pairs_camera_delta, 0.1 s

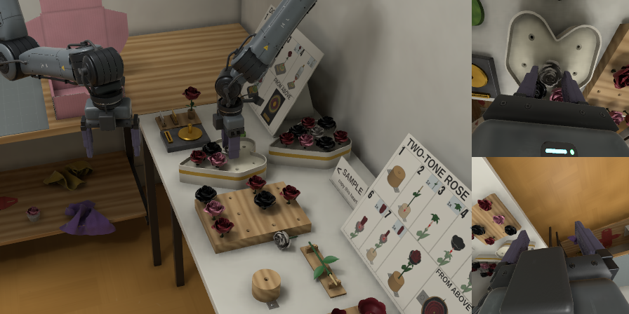R -277 -17 1404, -1 82 57, -100 3 -6, 94. L -15 -23 1737, 0 82 57, 33 54 -78, 48. Base. Camera 1048, 1 -82 -57

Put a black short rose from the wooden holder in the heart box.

R: position x=+0 y=+0 z=+0 | L: position x=-2 y=-22 z=-24 rotation rx=+0.0 ry=+1.4 rz=+1.0 grip=+10 | base forward=+0 left=+0 turn_left=+0.0
